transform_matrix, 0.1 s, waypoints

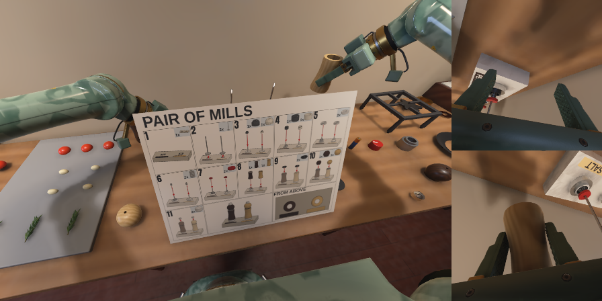R 594 -393 193, 46 40 -79, -67 75 0, 51. L 544 71 87, 28 -54 -80, 89 45 1, 81. Base. Head -9 51. Camera 165 -12 431, 62 -10 -77, -16 -99 0
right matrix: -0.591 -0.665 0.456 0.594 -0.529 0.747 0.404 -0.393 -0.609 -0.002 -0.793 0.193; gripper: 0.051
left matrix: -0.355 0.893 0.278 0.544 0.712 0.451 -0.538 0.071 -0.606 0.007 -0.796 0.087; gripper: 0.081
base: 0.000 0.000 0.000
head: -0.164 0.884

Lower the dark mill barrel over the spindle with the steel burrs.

right matrix: -0.433 -0.840 0.326 0.583 -0.668 0.542 0.510 -0.306 -0.605 0.004 -0.796 0.253; gripper: 0.041
left matrix: -0.556 0.715 0.424 0.530 0.571 0.699 -0.430 0.138 -0.604 0.003 -0.797 0.078
base: -0.001 0.001 0.001
head: -0.163 0.884
